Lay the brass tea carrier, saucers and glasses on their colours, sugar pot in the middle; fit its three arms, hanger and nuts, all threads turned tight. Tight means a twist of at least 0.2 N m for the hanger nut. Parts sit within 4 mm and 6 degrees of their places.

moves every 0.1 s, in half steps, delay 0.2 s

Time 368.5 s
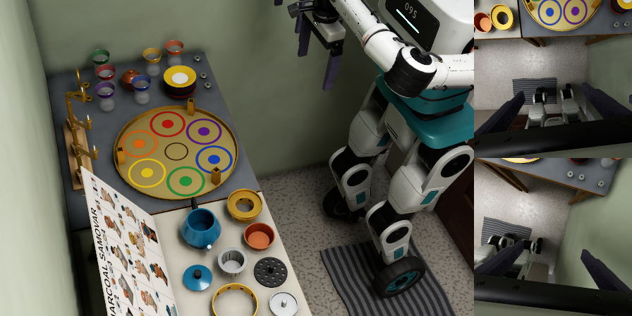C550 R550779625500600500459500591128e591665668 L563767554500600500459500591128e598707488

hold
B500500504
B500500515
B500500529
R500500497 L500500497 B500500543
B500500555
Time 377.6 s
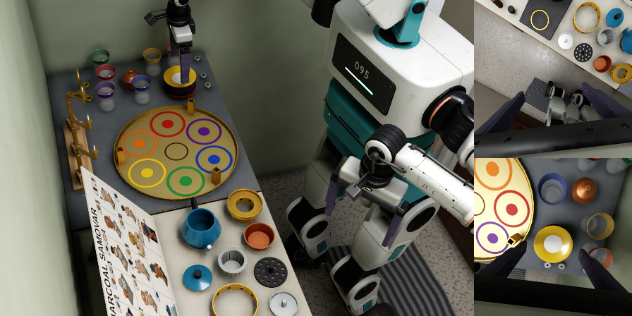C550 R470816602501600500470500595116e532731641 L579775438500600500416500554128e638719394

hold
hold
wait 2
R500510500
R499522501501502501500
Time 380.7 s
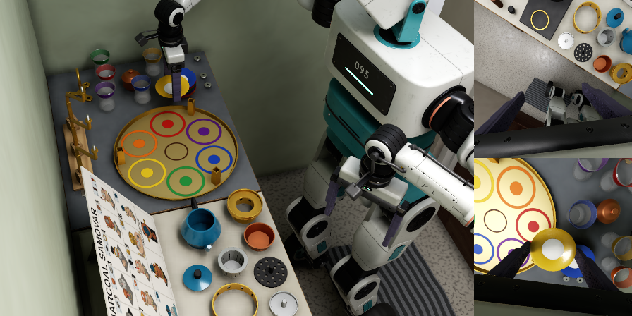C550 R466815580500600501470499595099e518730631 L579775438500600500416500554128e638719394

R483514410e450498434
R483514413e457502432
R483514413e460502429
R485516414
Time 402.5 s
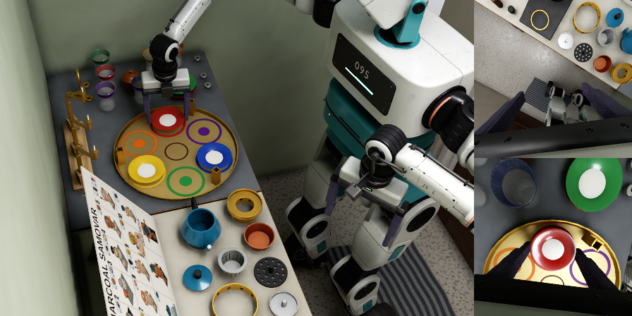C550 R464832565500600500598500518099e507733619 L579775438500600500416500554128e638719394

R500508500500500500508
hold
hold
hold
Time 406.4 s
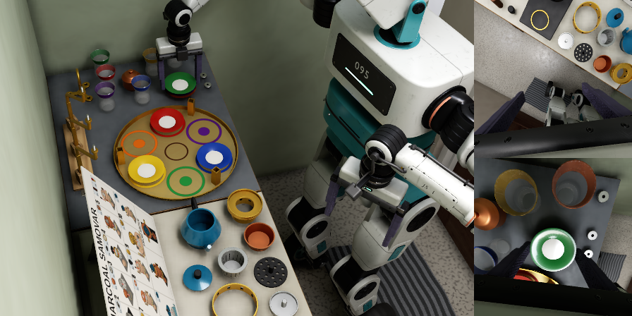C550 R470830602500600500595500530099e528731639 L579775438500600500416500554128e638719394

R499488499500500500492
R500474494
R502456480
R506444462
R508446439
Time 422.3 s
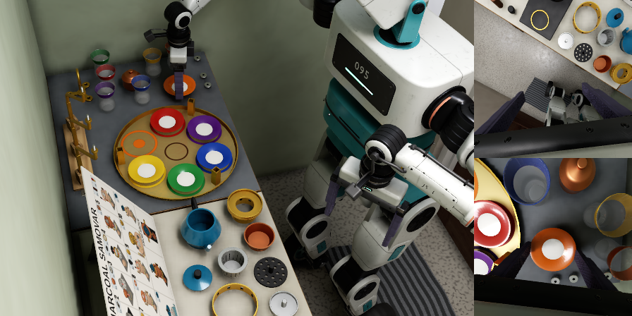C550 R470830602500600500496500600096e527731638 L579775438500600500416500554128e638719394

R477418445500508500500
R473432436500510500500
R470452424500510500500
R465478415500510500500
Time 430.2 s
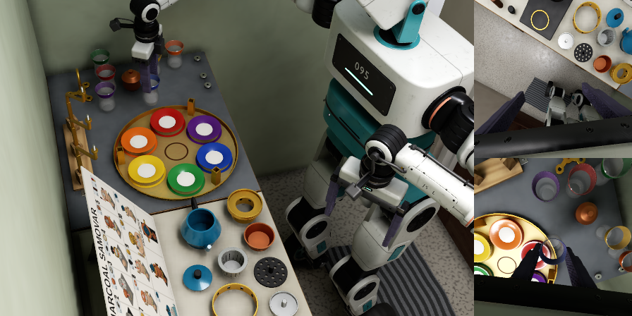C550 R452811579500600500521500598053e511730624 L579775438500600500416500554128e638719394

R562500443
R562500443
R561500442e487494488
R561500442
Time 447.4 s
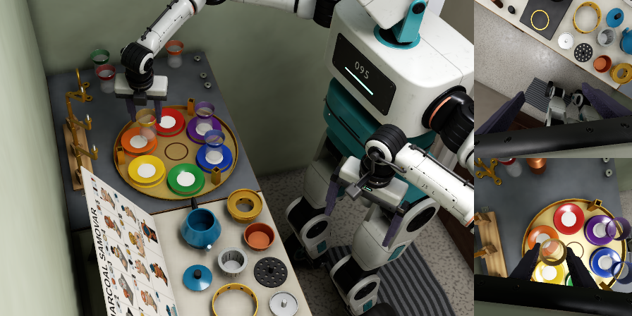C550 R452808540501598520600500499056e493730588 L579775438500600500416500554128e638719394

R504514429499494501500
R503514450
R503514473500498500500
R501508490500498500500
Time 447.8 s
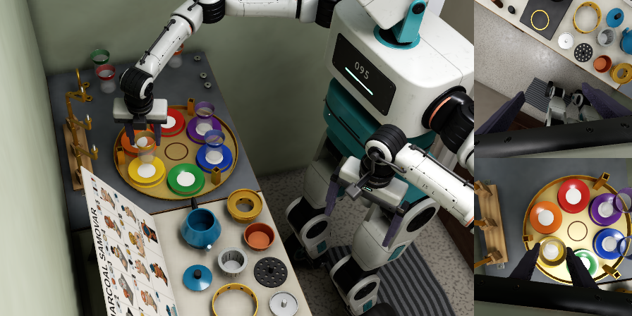C550 R453811522499598520600500503056e492732572 L579775438500600500416500554128e638719394

hold
hold
hold
hold
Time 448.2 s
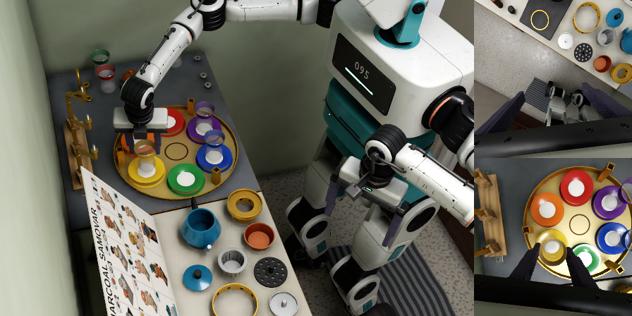C550 R453813519499598520600500505056e492733568 L579775438500600500416500554128e638719394

R499506501
R497512500
R499516499
R499516499500500500514
hold
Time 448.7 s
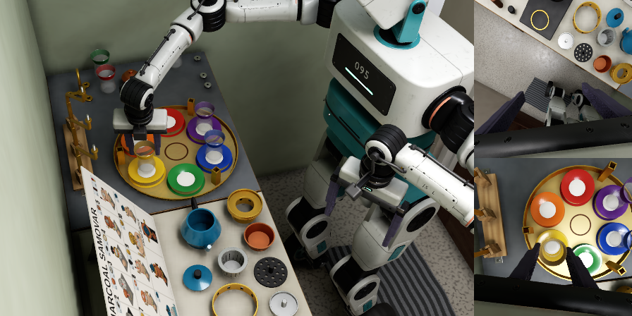C550 R453815519499598520600500505056e492734568 L579775438500600500416500554128e638719394

R500502500
hold
hold
hold
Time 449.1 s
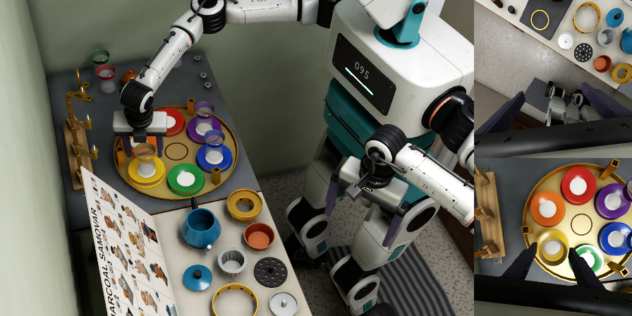C550 R453816519499598520600500505070e492735568 L579775438500600500416500554128e638719394

R500490497
R500478497
R496464502500498500500
R491458516503496500503
R477468542503492500500e498476528
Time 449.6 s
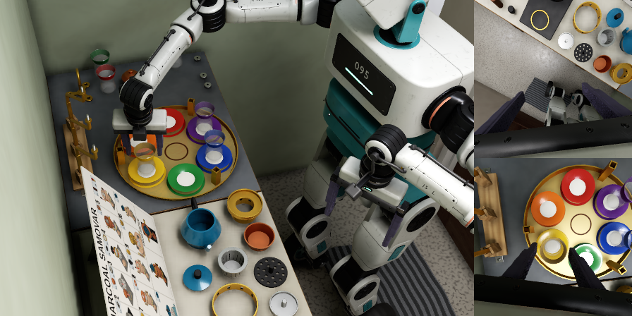C550 R453813518499598520600500505070e492734568 L579775438500600500416500554128e638719394

R464482570504486501500
R456494590507482501500
R455500598507482501500
R453504599507482501500
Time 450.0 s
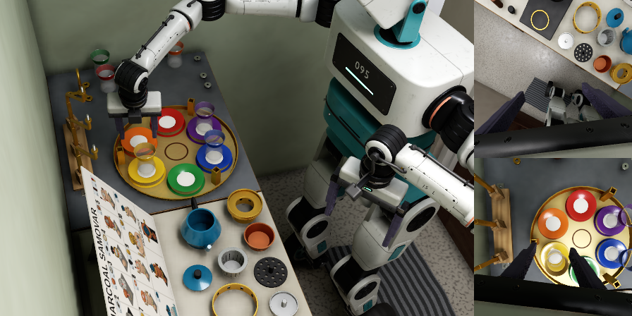C550 R447807530496597523599501513073e492730574 L579775438500600500416500554128e638719394

R452506600509480503500e504496551
R452506600509480503500e507494551
R452504598507482504500e510498548
R452504598507482504500e510502545
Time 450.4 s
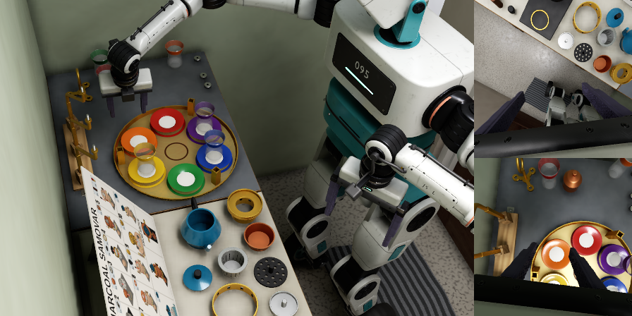C550 R437808552492596527596501527073e493730586 L579775438500600500416500554128e638719394

R452504598506482503500e510502542
R452506600506482503500e510500539
R452506598507482504500
R453506593507482504500
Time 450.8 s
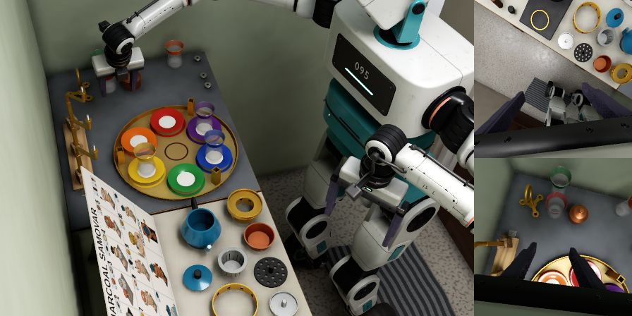C550 R427809574486594530591501540073e495730596 L579775438500600500416500554128e638719394

R459508585507484504500
R471506563506488503500
R483506539504492501500
R491504516
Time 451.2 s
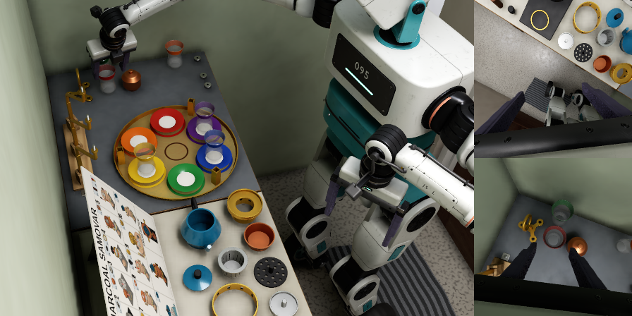C550 R418811593480592532586500552073e498731602 L579775438500600500416500554128e638719394

hold
hold
hold
R499508501
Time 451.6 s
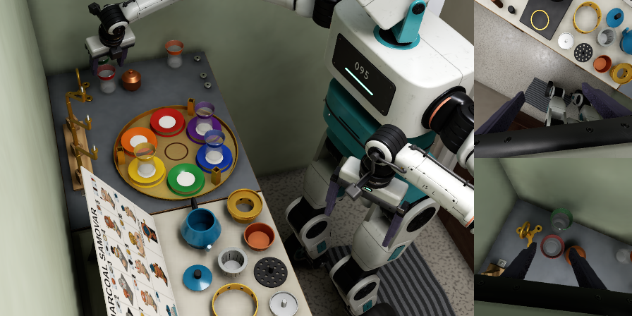C550 R416811597479592533584500554073e498732603 L579775438500600500416500554128e638719394

R495516506
R492526509
R490530510
R493528510
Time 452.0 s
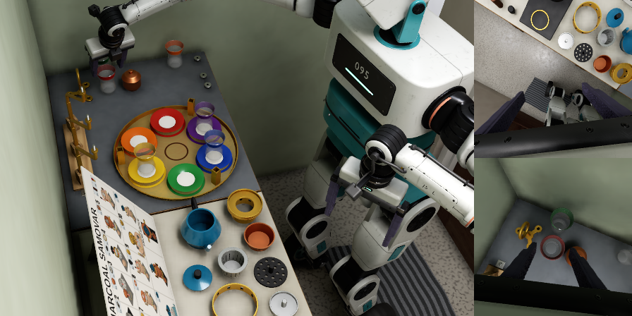C550 R416814598479592533584500554073e498733602 L579775438500600500416500554128e638719394

R495520506
R497510503
hold
hold
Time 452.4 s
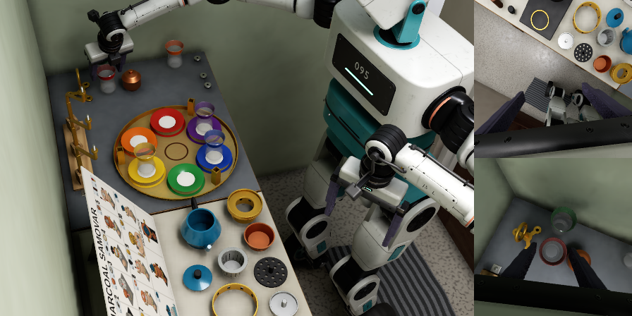C550 R414819599479592533584500554073e497736600 L579775438500600500416500554128e638719394

R500500500500500500477
hold
hold
hold
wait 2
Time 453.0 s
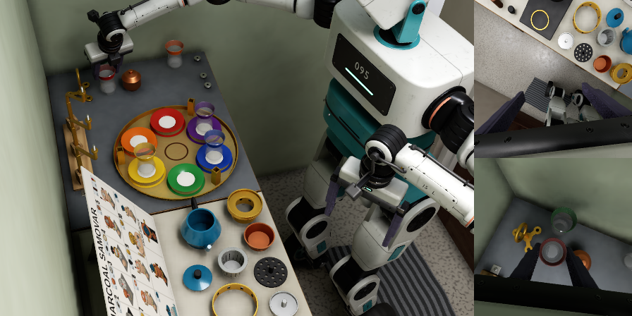C550 R414819599479592533584500554055e497736600 L579775438500600500416500554128e638719394

R500500500500500500494
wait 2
R501488499
R504472498
R510446495
R519428488e508460529
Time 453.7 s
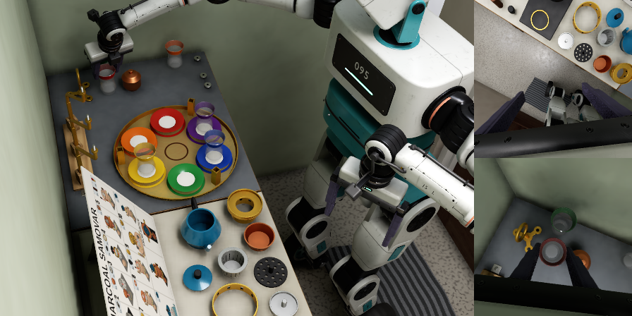C550 R414817599479592533584500554055e497736600 L579775438500600500416500554128e638719394

R536428476
R553446467
R567474458
R576496451
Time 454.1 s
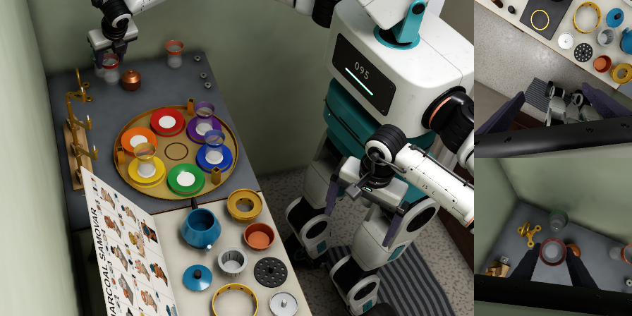C550 R420803595478592533584501554055e499728607 L579775438500600500416500554128e638719394

R578510450
R574518451
R574522454e504502507
R574522454e501498501
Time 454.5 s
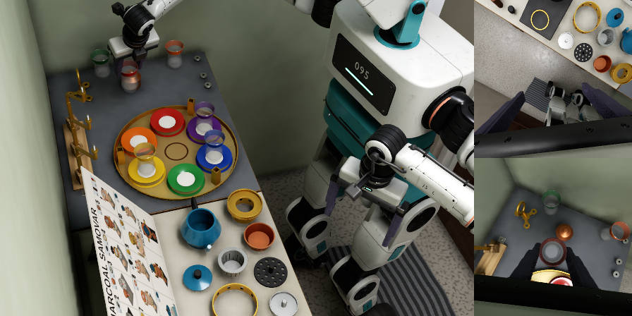C550 R436803585478592533584501554055e503727614 L579775438500600500416500554128e638719394

R572520453
R571520454
R567522456
R560524463
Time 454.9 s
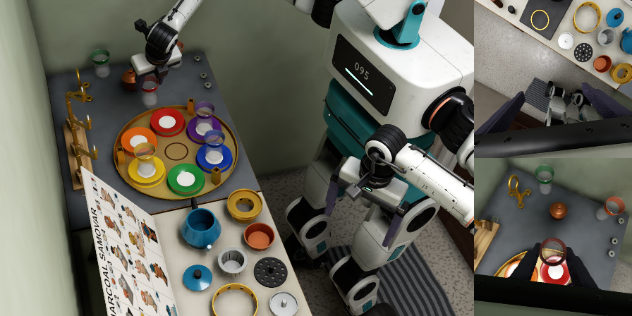C550 R452807574478592533584500554055e504728615 L579775438500600500416500554128e638719394

R540520475499500499500
R521516487
R508510494
hold
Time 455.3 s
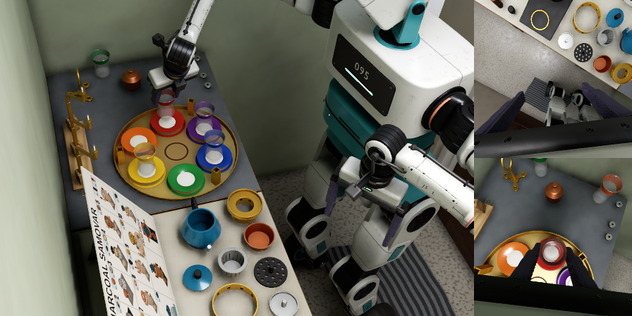C550 R462812567479592533584500554055e503729613 L579775438500600500416500554128e638719394

hold
hold
R500504500
R499512499
R500516497
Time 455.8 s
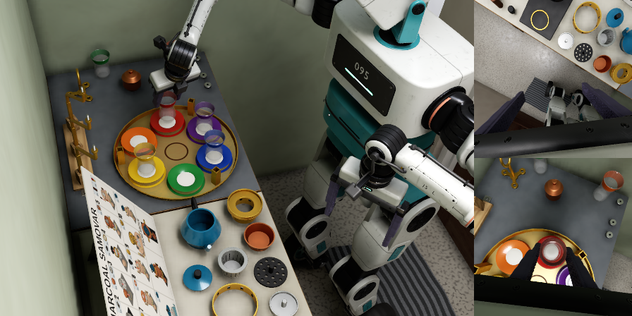C550 R463813567479592533584500554055e502730612 L579775438500600500416500554128e638719394

R501514499500500500515
hold
R500502500
hold
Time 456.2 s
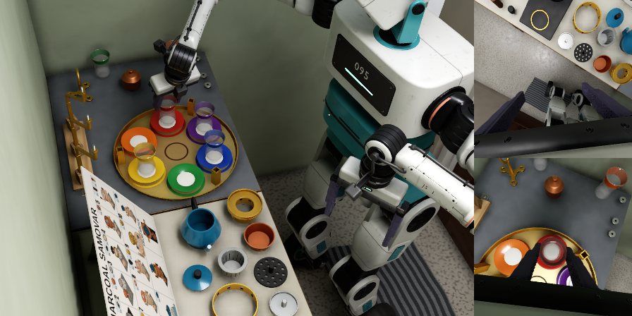C550 R463816566479592533584500554055e502731611 L579775438500600500416500554128e638719394

hold
hold
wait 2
R503490497
R505478494
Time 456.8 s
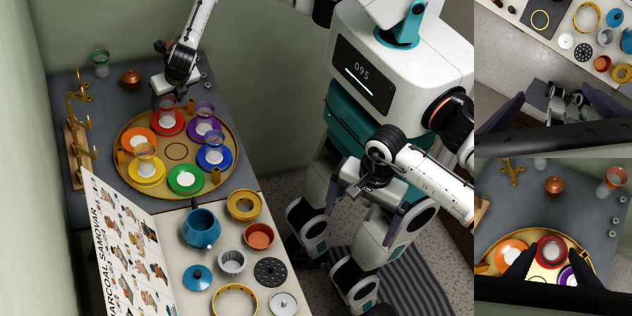C550 R463816566479592533584500554070e502731611 L579775438500600500416500554128e638719394

R507466498501502501500
R507458513503506500503e506484508
R504466545504512501500e516482526
R501482578507520504500
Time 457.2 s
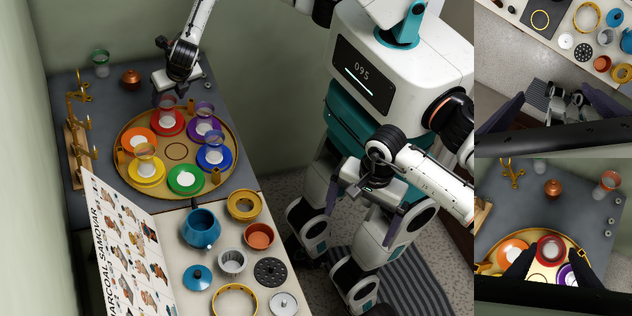C550 R464810566479592533585500553070e502730612 L579775438500600500416500554128e638719394

R500496602509524505500
R498500613510526504500
R498504616510526501500
R496508615510526501500
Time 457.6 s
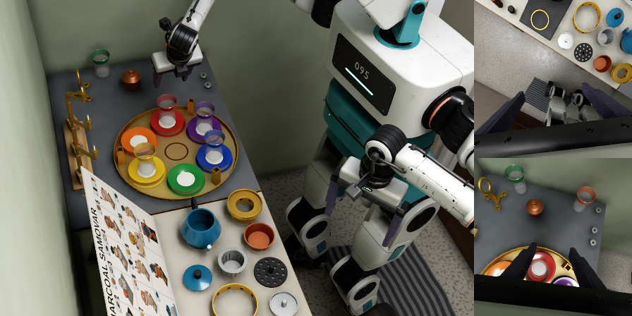C550 R465807584482589541592500539073e508728620 L579775438500600500416500554128e638719394

R496508615511528503500
R498508613510526504500
R499510606510524504500
R498514595510522504500
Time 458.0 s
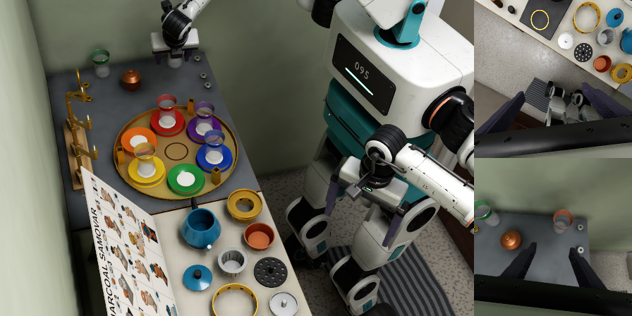C550 R465808609491586550598499520073e516730630 L579775438500600500416500554128e638719394

R498514567507516501500
R500512538504508501500
R499506516503504500500
hold
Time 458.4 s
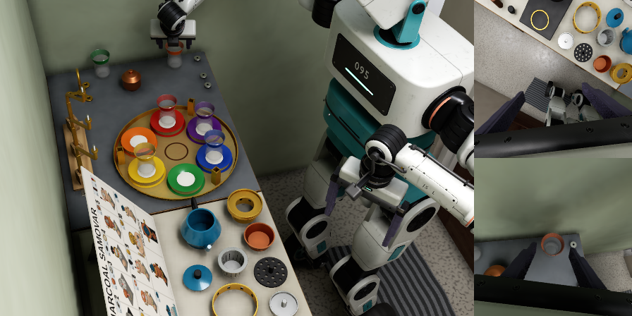C550 R465811627497583556600500506073e522731634 L579775438500600500416500554128e638719394

R500500500500500500500
R501500499
R500500500
R497508503
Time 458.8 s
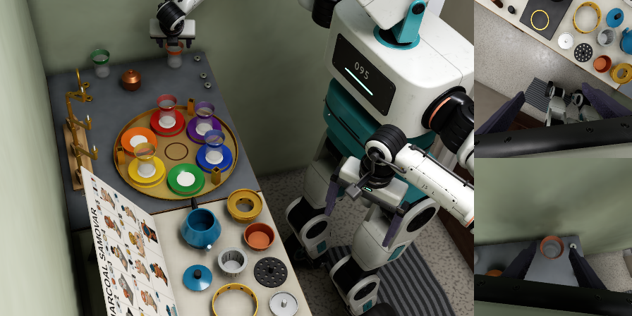C550 R465812628498582557600500504073e522731634 L579775438500600500416500554128e638719394

R497516509
R498524514
R499528518
R499524516
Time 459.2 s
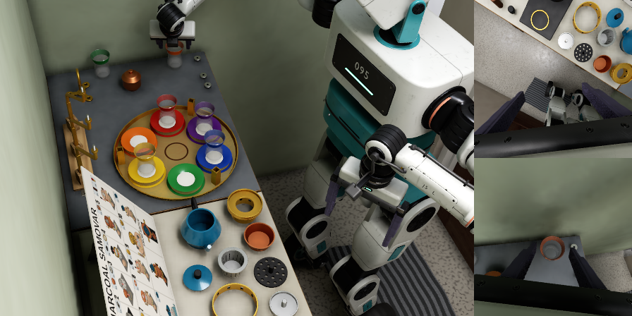C550 R464814630497582556600500504073e522731634 L579775438500600500416500554128e638719394

R499516510
R499508504
hold
R500500500
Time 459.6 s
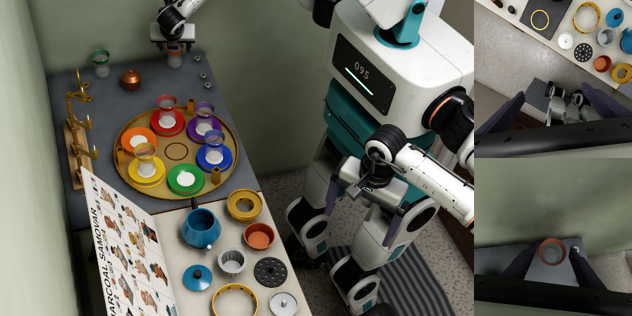C550 R464819633498582557600500504073e522732634 L579775438500600500416500554128e638719394

R500500500500500500477
hold
hold
hold
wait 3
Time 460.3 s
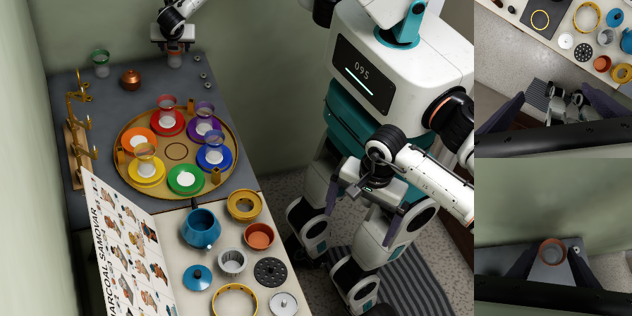C550 R464819633497582557600500504057e521732634 L579775438500600500416500554128e638719394

R500500500500500500492
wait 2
R500490497500498500500
R498476490500496500500
R492462471500490500500
R487452447500482500500
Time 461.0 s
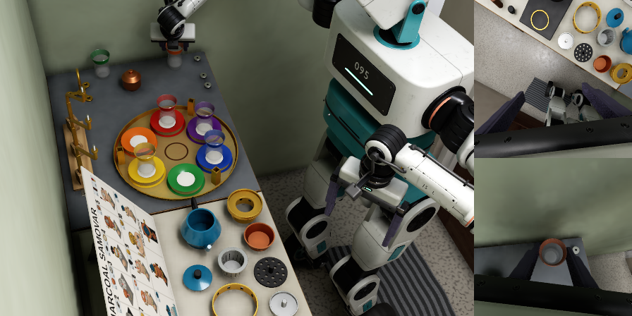C550 R464817632497582556600500506057e522732634 L579775438500600500416500554128e638719394

R481450421500472500500
R477452404500466500500
R476454397500466500500e467486468 Le500502500
R477456396500466500500
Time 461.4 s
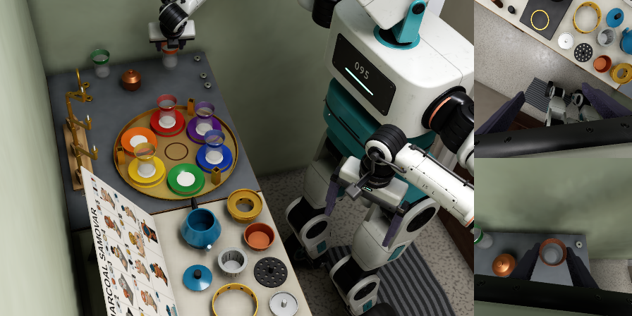C550 R461807619487583555598500522057e521731634 L579775438500600500416500554128e638719394

R477456396500464500500
R479458397500464500500
R476458397500464500500
R476460395500464500500
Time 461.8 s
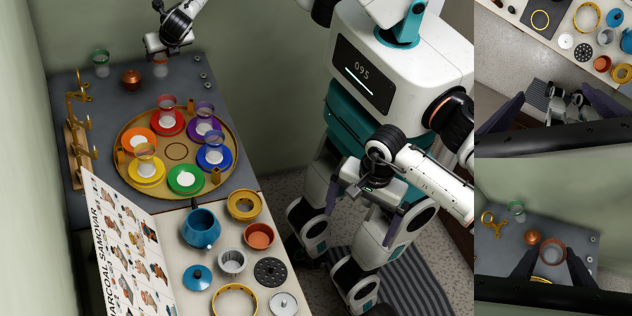C550 R455798596473582550588500547057e513728626 L579775438500600500416500554128e638719394

R476472392500464500500e465482447
R477488393500464500500e466484443
R479510403500466500500e472492448
R482532414497470500500
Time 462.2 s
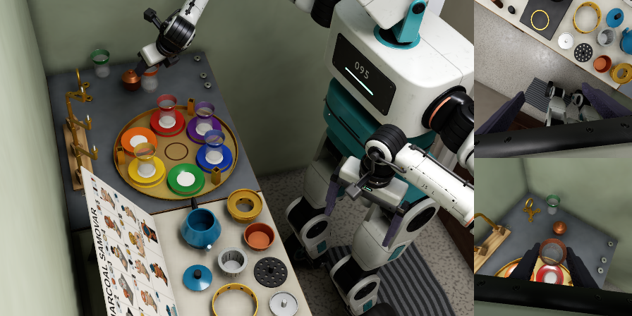C550 R449790573461582541572500569057e505725616 L579775438500600500416500554128e638719394

R484552427497474500500
R485564437500478500500
R489568445500480500500
R490564452499484501500
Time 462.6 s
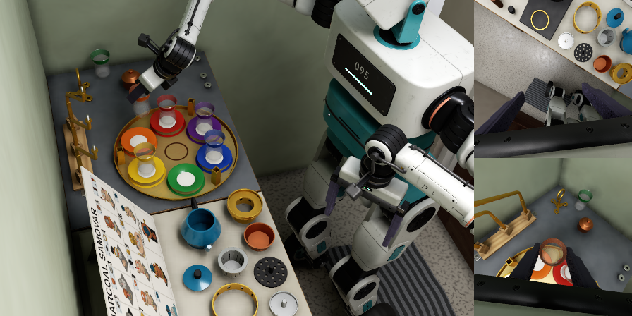C550 R445799555453583531556500583057e499725605 L579775438500600500416500554128e638719394

R495550468499488501500
R498532482e495508485
R498514493499498499500e498498496
hold
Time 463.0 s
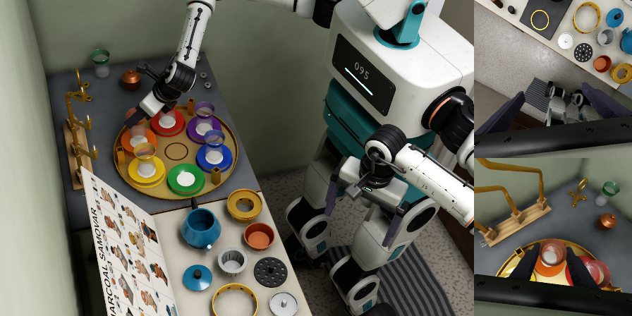C550 R443811546450582526546500589057e496731597 L579775438500600500416500554128e638719394

hold
hold
R500506500
R501512501
R501516501
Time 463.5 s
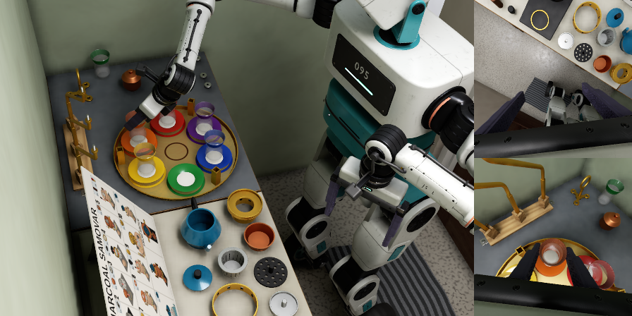C550 R443812546450583526546500589057e495731596 L579775438500600500416500554128e638719394

R500514500500500500513
R500508500
hold
hold
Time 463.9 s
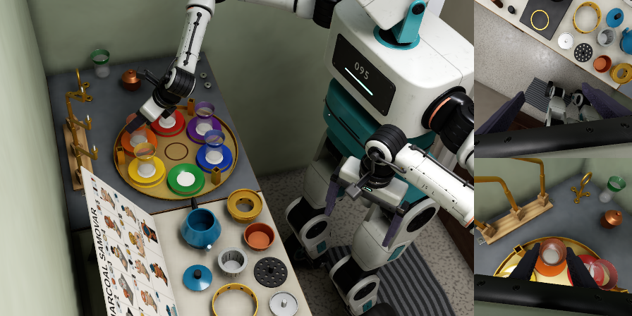C550 R443815546450583526546500589057e495732596 L579775438500600500416500554128e638719394

hold
hold
hold
hold
hold
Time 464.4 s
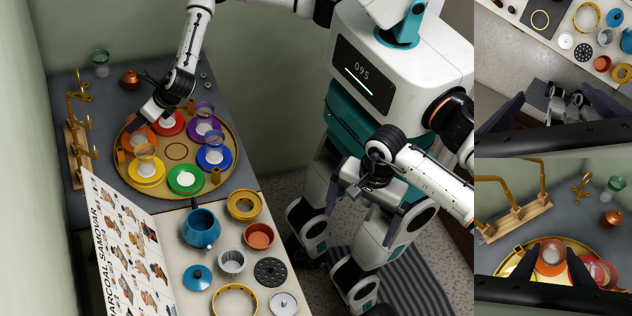C550 R443815546450583526546500589062e495732596 L579775438500600500416500554128e638719394

hold
R506492497
R510482495
R513468495
R513460504500502500503
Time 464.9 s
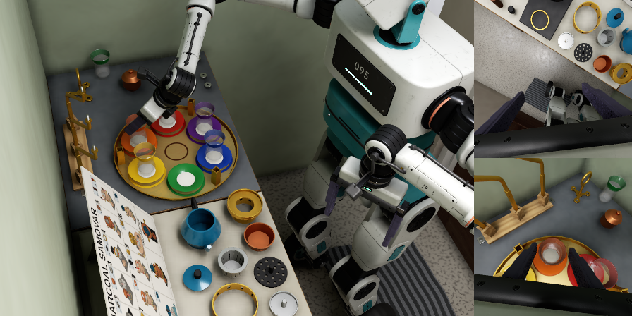C550 R444814545450583526546500589070e495732596 L579775438500600500416500554128e638719394

R497468527500508500500
R476480554500514500500e511490529
R458490576500518500500e512492534
R450498588500518500500e514498535
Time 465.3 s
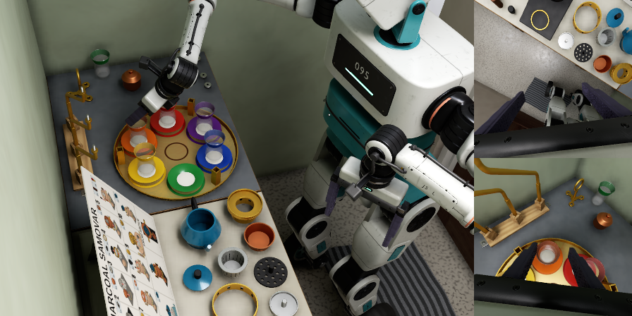C550 R444807549451583527550501587072e496730599 L579775438500600500416500554128e638719394

R449502589500518500500e514500532
R450504591501520501500
R450504591501520501500
R450506591500520500500
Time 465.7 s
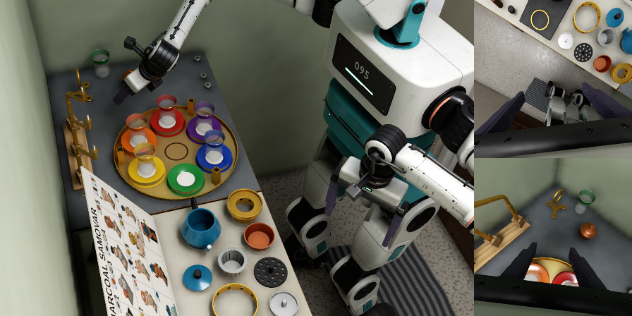C550 R434807568455583534561500579073e499729607 L579775438500600500416500554128e638719394

R449506589500520500500
R449506589500520500500e500500503
R449504589501518501500
R449504586501518501500
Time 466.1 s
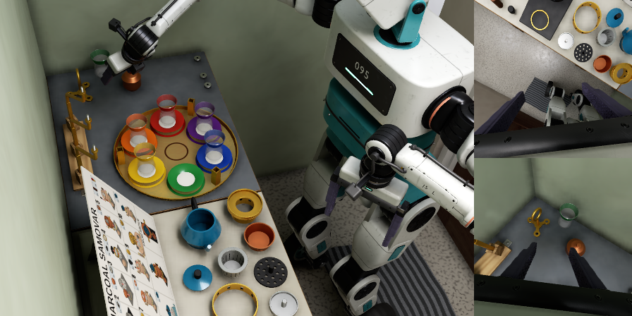C550 R424808588462583541573500569073e501730610 L579775438500600500416500554128e638719394

R453510582500518500500
R458510573499516501500
R470510552500512503500
R484510529501506501500
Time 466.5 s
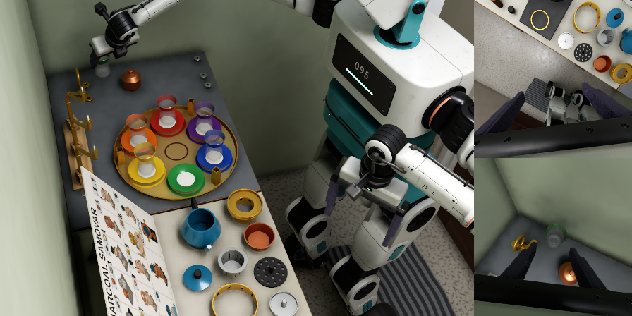C550 R413810607468583546582500557073e500732608 L579775438500600500416500554128e638719394

R493506510
hold
R500500500
hold
